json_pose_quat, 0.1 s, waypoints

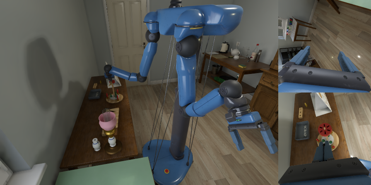R 418 -549 1061, -9 -62 -78, -99 16 -1, 7. L 68 648 1229, -2 68 -73, 17 -72 -67, 94. Base. Camera 551 825 1668, -27 -82 -50, -94 33 -5
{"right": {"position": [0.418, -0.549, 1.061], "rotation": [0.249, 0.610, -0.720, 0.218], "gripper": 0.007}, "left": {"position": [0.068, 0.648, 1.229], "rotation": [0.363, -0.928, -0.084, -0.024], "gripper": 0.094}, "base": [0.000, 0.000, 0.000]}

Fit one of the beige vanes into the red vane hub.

{"right": {"position": [0.412, -0.566, 1.061], "rotation": [0.256, 0.599, -0.728, 0.215], "gripper": 0.000}, "left": {"position": [0.068, 0.648, 1.228]}, "base": [0.000, 0.000, -0.001]}
